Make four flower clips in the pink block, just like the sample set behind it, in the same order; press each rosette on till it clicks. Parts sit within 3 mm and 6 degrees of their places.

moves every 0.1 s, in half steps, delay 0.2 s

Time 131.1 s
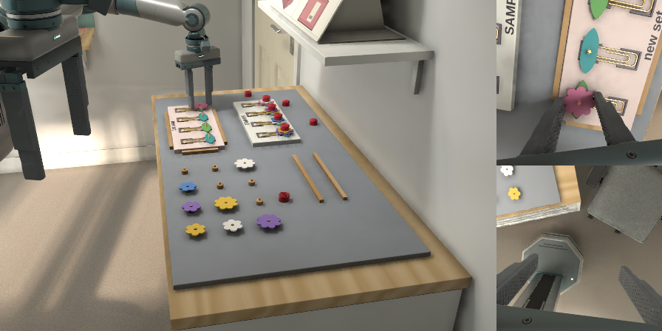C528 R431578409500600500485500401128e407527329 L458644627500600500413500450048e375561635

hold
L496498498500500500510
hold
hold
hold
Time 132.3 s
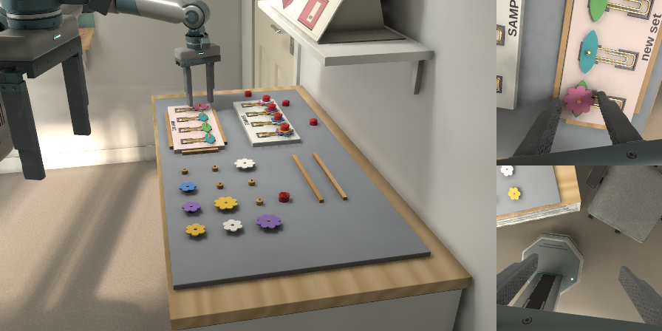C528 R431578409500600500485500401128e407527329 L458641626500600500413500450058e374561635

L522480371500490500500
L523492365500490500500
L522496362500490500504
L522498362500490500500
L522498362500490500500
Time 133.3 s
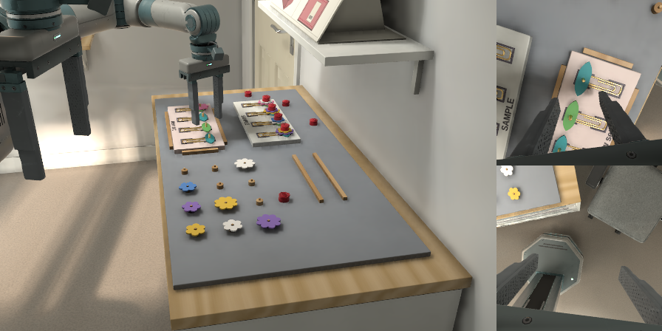C528 R431578409500600500485500401128e407527329 L468635573500600500421500438062e402571630

L521498364500492500500
L521498364500490500500
L522498362500490500500
L522498362498490499500
L522498362498490499500
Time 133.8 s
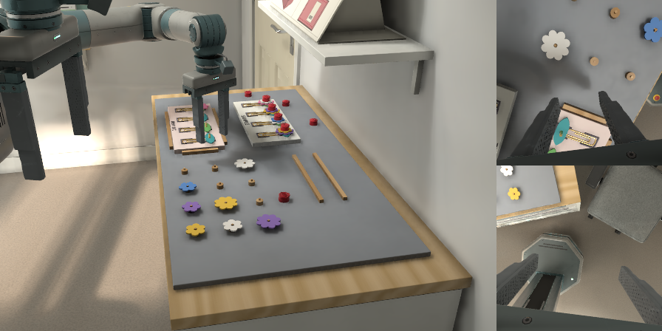C528 R431578409500600500485500401128e407527329 L473635545500600501426501433062e426577617

L521498364498490499500
L521498364500490500500
L521498364500490500500e589508383
L521500364500490500500
L519508367498490499500
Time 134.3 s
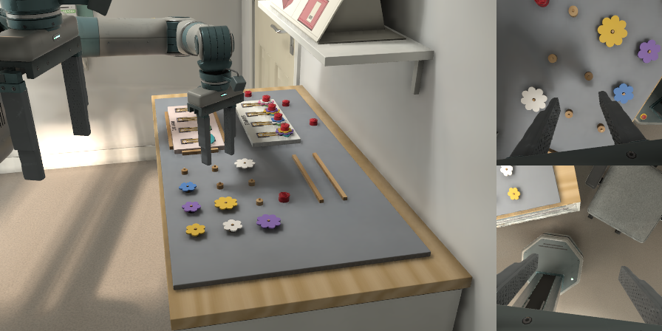C528 R431578409500600500485500401128e407527329 L479635516500600501431500428062e448582596

L519518376498492499500
L514534407498494499500
L510542438
L503532470
L499516488
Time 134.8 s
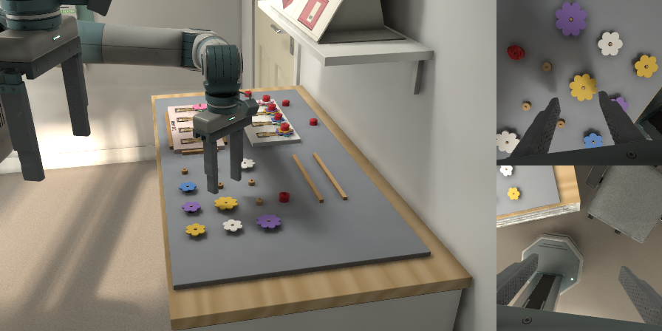C528 R431578408500600500485500401128e407527329 L483639491499600501436500424062e463585573

hold
L497500501
hold
hold
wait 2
L498498504
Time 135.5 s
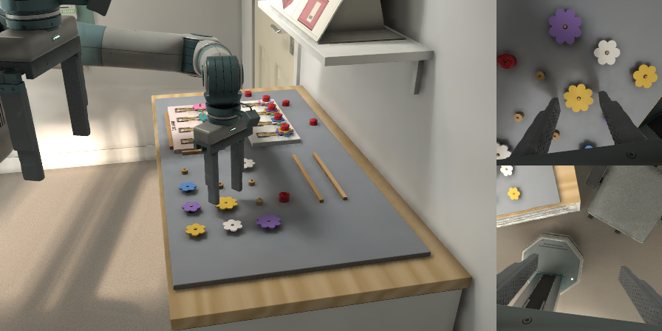C528 R431578408500600500485500401128e407527329 L483643488500600500436500423062e464588569

hold
L498500504
hold
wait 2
L497508501500498500500
L497518501
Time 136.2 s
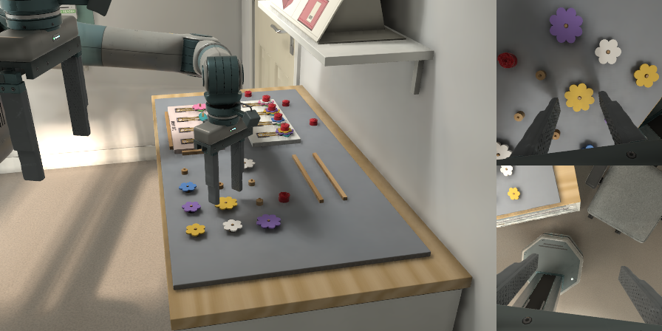C528 R431578409500600500485500401128e407527329 L483643488500600500436500423062e464588570

L497524501
L499524502
hold
hold
L497500501
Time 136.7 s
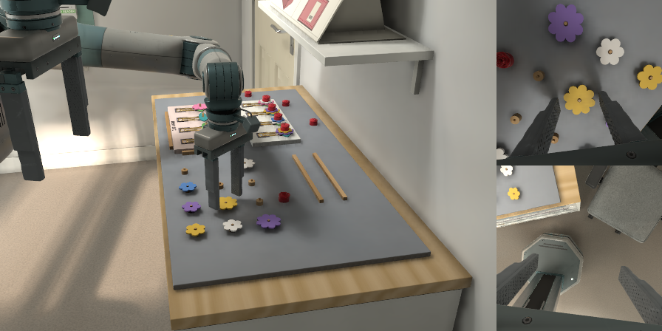C528 R431578409500600500485500401128e407527329 L483646488500600500436500423062e463590570

hold
hold
L497498501500500500483
hold
hold
hold
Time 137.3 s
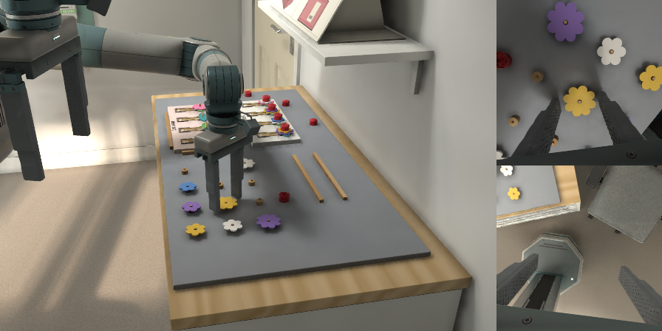C528 R431578409500600500485500401128e407527329 L483647489500600500436500423048e463590570

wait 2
L499474502
L498450508
L493434539500496500500
L484436575500490500500
L479454610500486500500
L474476629500484500500
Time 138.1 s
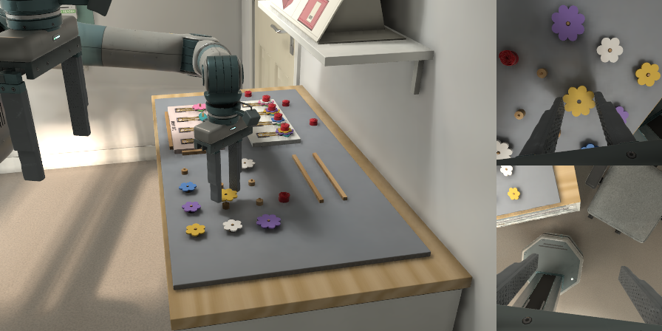C528 R431578408500600500485500401128e407527329 L483641490500600500437500423048e463587572

L474490638500484500500
L473498640502484501500
L473498640502484501500e411480612
L473498640502484501500e404476607
L473498640500484500500e394474605
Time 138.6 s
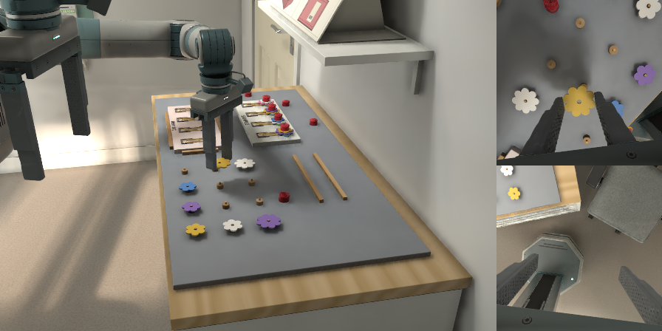C528 R431578409500600500485500401128e407527329 L478636516500600500446500416048e450583595

L473498640500484500500
L473498640500484500500
L474498638502484501500
L474498638502484501500
L474498638502482501500
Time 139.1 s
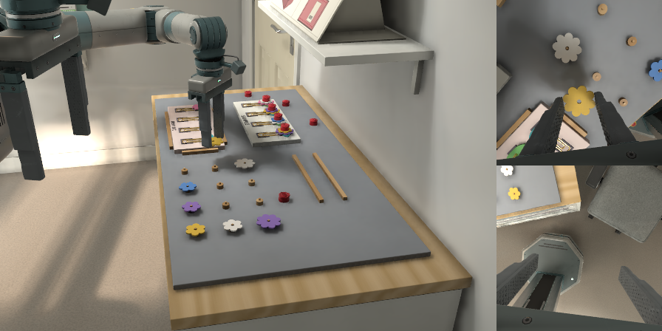C528 R431578409500600500485500401128e407527329 L473636546500600500456500410048e427578617

L474498638501482498500
L473498640501484498500
L474496638501484498500
L472498637502484501500
L473502636502484501500
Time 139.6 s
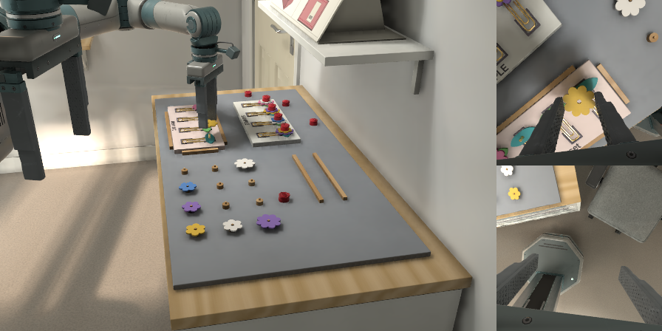C528 R431578409500600500485500401128e407527329 L468636575500600500467500405048e402571630

L476508628502484501500
L481518604501488498500
L484526575501490498500
L489522541
hold
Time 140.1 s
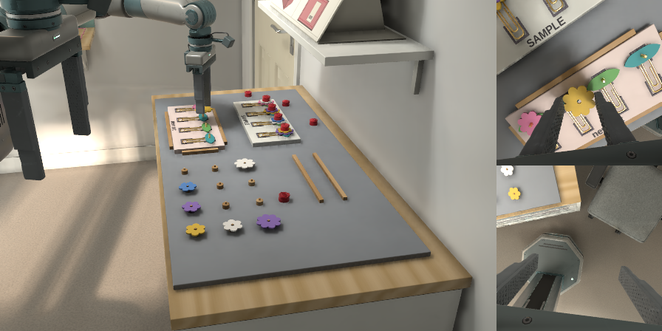C528 R431578409500600500485500401128e407527329 L463637603500600499478499402048e384564634

hold
hold
hold
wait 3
L498496495
hold
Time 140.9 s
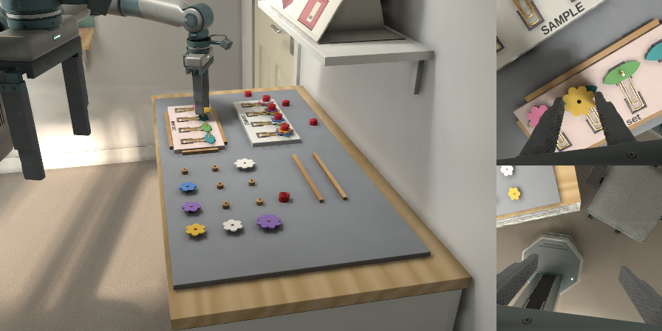C528 R431578409500600500485500401128e407527329 L461641608500600500480500402048e381562635

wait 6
L498498499
L498500499
L499504497
L499506497
L499508497
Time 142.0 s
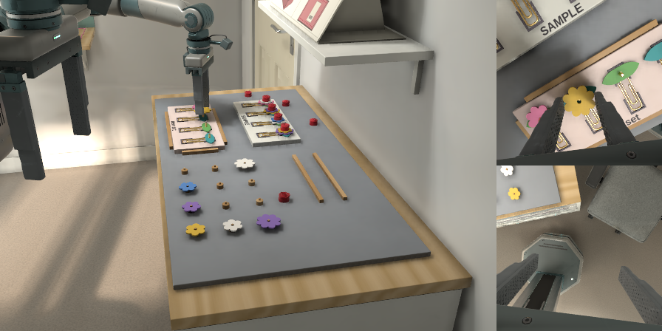C528 R431578409500600500485500401128e407527329 L461640608500600500480500402048e381562635

L498510499
L498510499
L496510498
L498510499
L498510499
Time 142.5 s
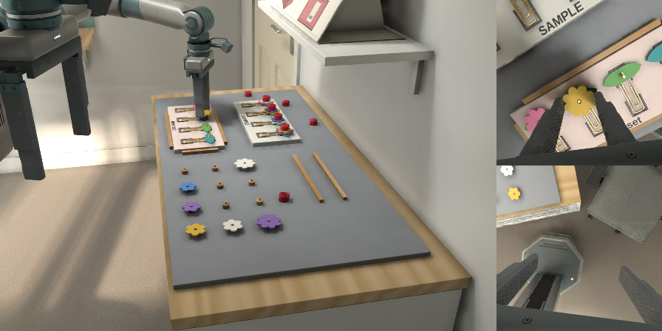C528 R431578409500600500485500401128e407527329 L462643608500600500481500402048e382563635

L498508499
hold
hold
hold
hold
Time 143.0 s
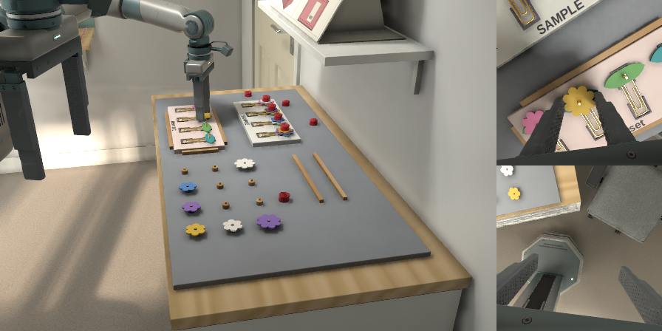C528 R431578409500600500485500401128e407527329 L462645608500600500480500402048e382563635

L496498498500500500510
hold
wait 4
L499476497
L503456490
L515450459500502500500
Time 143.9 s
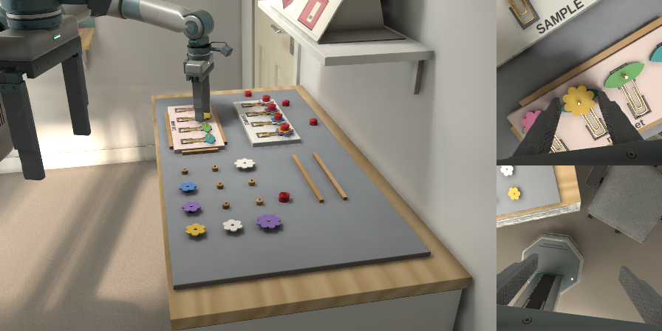C528 R431578409500600500485500401128e407527329 L461645608500600500480500402058e382563635

L529460425500506500500
L543474396500508500500
L549486384500510500500
L549494379500510500500
L548496377500510500503e611540462
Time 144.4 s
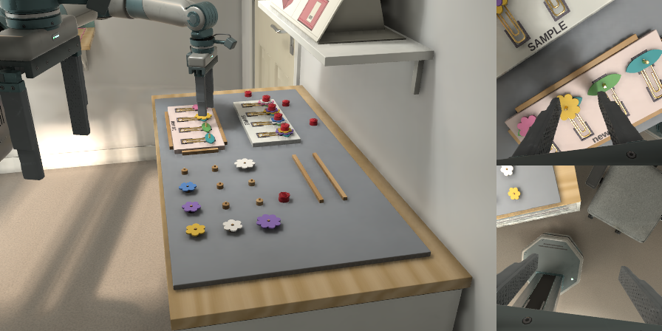C528 R431578409500600500485500401128e407527329 L466638598500600500478500402058e388566634

L548498377500510500500e612534456
L550498377500510500500e613528450
L550498377500510500500e615530440
L550498377500508500500
L550498377500508500500
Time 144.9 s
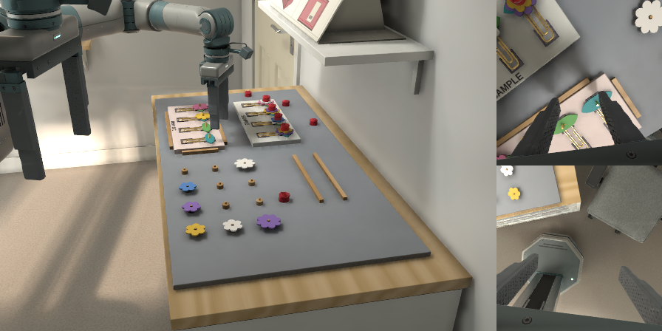C528 R431578409500600500485500401128e407527329 L477637573500600500471500404061e411574626

L549498379501508498500
L548504381501510498500
L545512388498510499500
L533524412
L522530440498504499500
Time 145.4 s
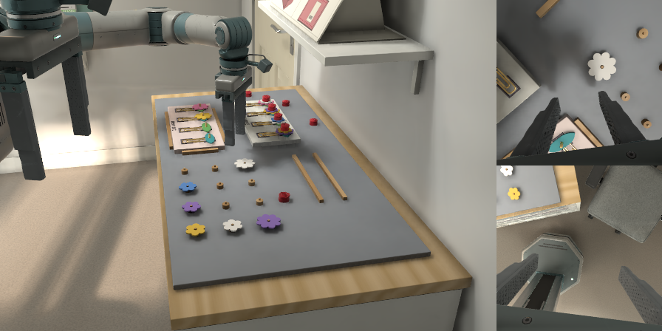C528 R431578409500600500485500401128e407527329 L488638547500600501465501406061e434580611

L510526469
hold
hold
hold
hold
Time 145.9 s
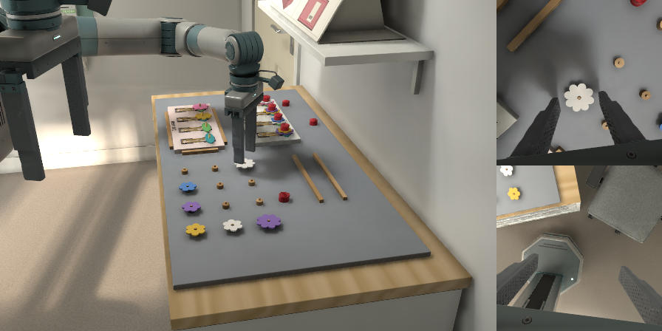C528 R431578409500600500485500401128e407526329 L493643535500600500462500408061e442584603

L498508499
L496518498
L496524500
L497522501
L497514501
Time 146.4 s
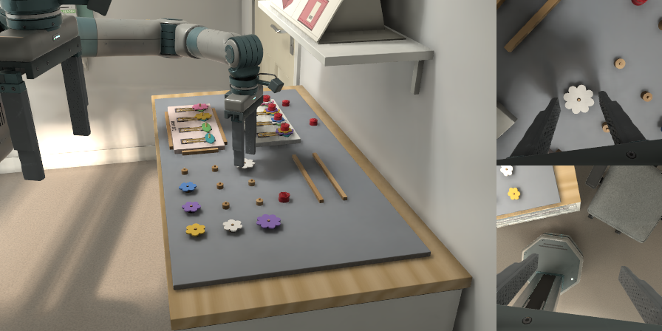C528 R431578409500600500485500401128e407527329 L493645535500600500462500408061e442585603

hold
hold
hold
L498498499501500498484
hold
hold
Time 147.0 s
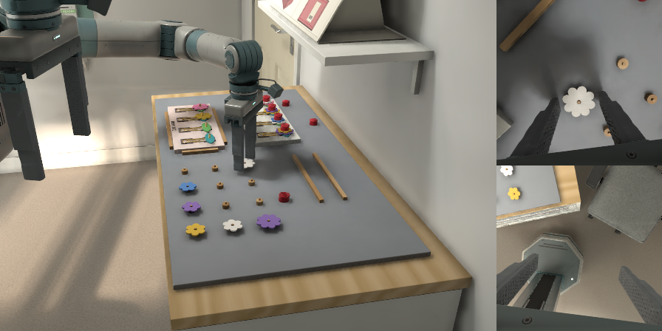C528 R431578409500600500485500401128e407527329 L493647535500600500462500408061e442586603

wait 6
L499500502
hold
hold
hold
L497476501e504484500
L494454508
L481440535500496500500
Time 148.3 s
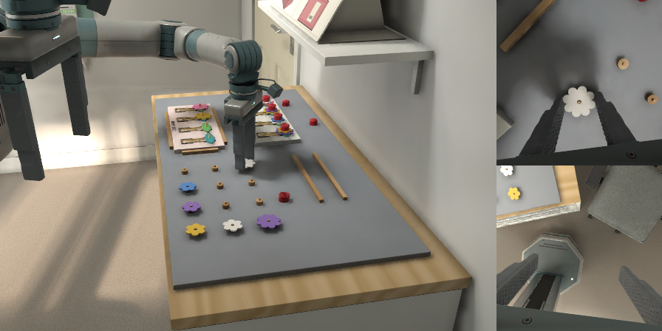C528 R431578409500600500485500401128e407527329 L493647535501600500462500408049e442586603

L463444569501494503500
L446462598501490503500
L439480613500488500500
L436494620500488500500
L436498620500488500500
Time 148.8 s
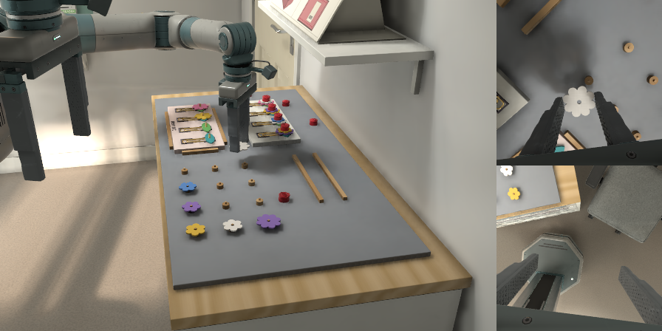C528 R431578409500600500485500401128e407527329 L489638544500600500465500406049e435580610

L436498620500488500500
L436498620502488501500
L437500618502488501500
L440502611502488501500
L450510591500490500500
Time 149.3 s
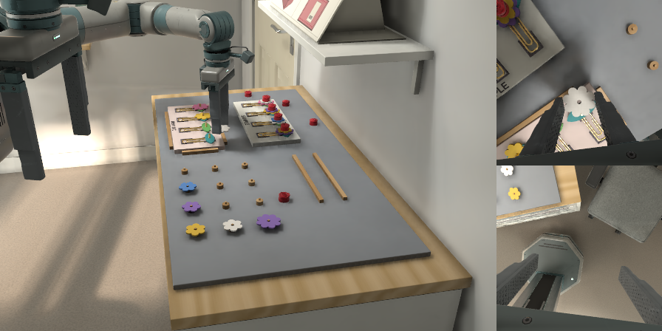C528 R431578409500600500485500401128e407527329 L475638570501600500473500404049e411574626

L463516569500492500500
L478514541
hold
hold
hold
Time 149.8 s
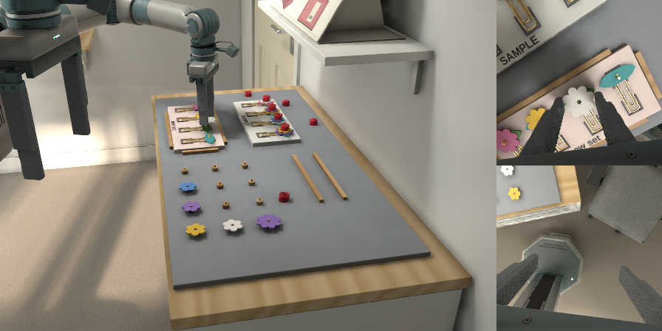C528 R431578409500600500485500401128e407527329 L466640588500600500480500402049e393568633

L496498498
hold
hold
hold
hold
L497496496
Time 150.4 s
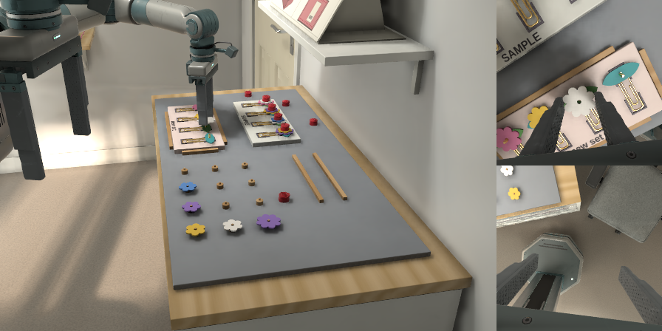C528 R431578409500600500485500401128e407527329 L465641589500600500480500402049e393568633

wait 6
L498500499
L496502498
L496504498
L497506496
L499508497
L499510497
L498510499
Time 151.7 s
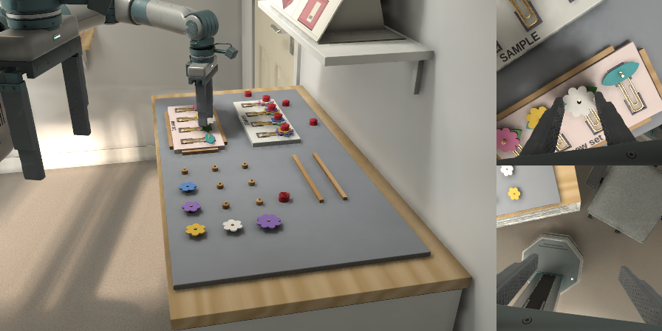C528 R431578409500600500485500401128e407527329 L465641589500600500480500402049e393568633

L498510499
L498508499
L496508498
L496508498
hold
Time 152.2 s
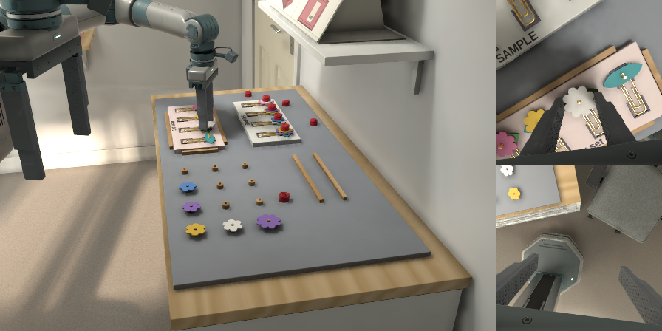C528 R431578409500600500485500401128e407527329 L465644589500600500480500402049e393568633

hold
hold
L498500499500500500510
hold
hold
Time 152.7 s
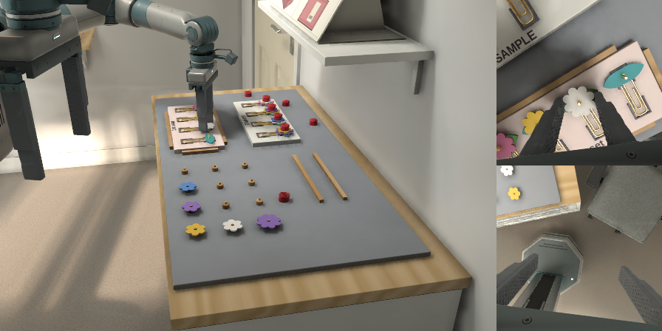C528 R431578409500600500485500401128e407527329 L465645589500600500480500402049e393568633

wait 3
L499476497
L501454489
L511444459
L523450424500498500500
L533466394
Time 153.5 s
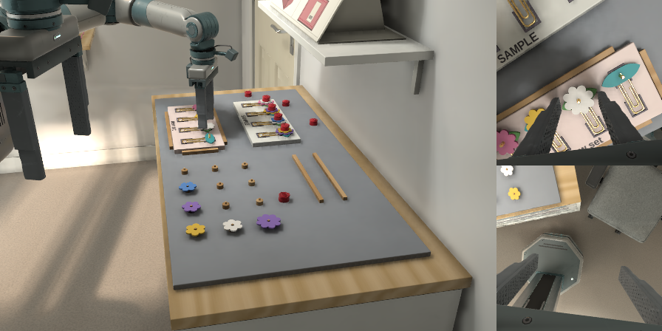C528 R431578409500600500485500401128e407527329 L466641588500600500480500402059e393568633

L539482381500496500500e609532457
L541492373500496500500
L539496372500496500503
L540496371
L539498372500496500500
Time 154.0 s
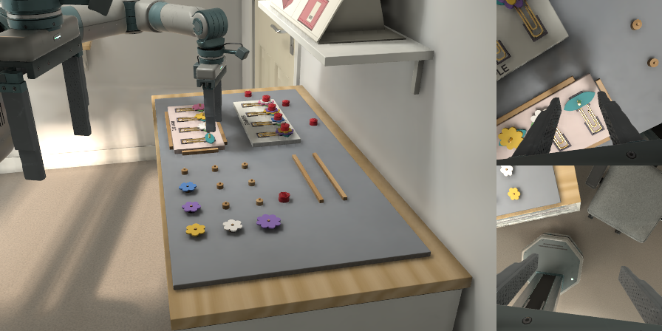C528 R431578409500600500485500401128e407527329 L474636566500600500482500402059e411574626

L540498371
L540498371500496500500e609520410
L539498372
L539498372500496500500
L539498372
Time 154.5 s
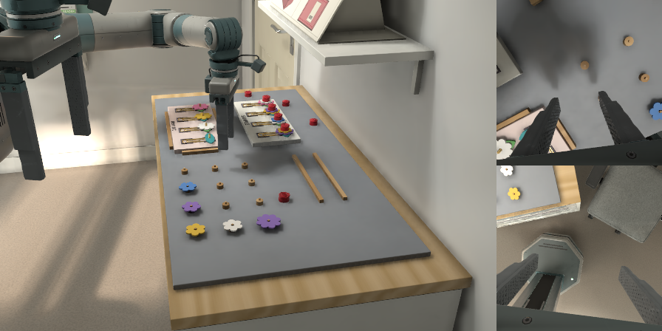C528 R431578409500600500485500401128e407527329 L483636539499600501485500401062e435580611

L539498372498496499500
L542496371
L542496371499496497500
L541498373
L539498372501496498500
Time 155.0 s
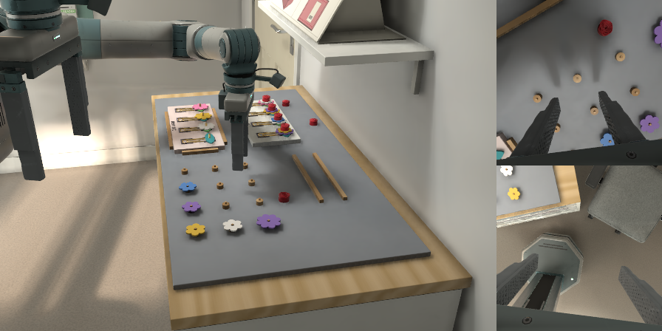C528 R431578409500600500485500401128e407527329 L492636512499600500487500401062e454583589

L539498372
L541500373498496499500e547494378
L538510379
L536518388
L525530415499498497500
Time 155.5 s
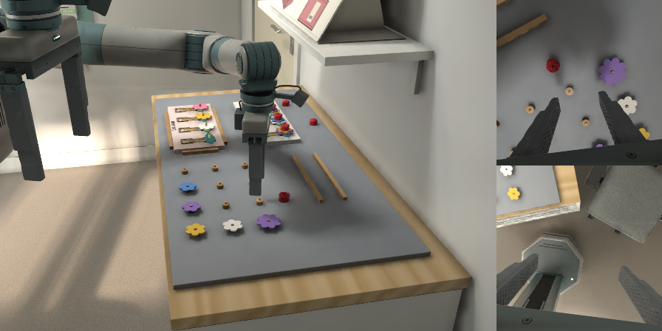C528 R431578408500600500485500401128e407527329 L501636485499600501490501401062e467584563

L519538442
L508532473
L503516490
hold
hold
